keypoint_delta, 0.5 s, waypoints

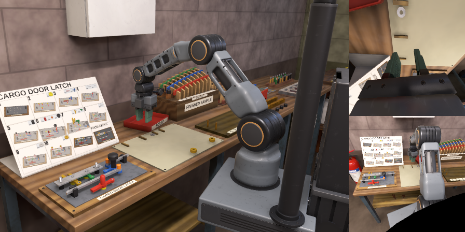R -114 457 1277, 0 100 0, 90 0 -45, 34. Base. Camera 562, 1 33 94, 100 -3 0

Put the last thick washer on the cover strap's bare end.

R525539555506500513493501492 B500500500
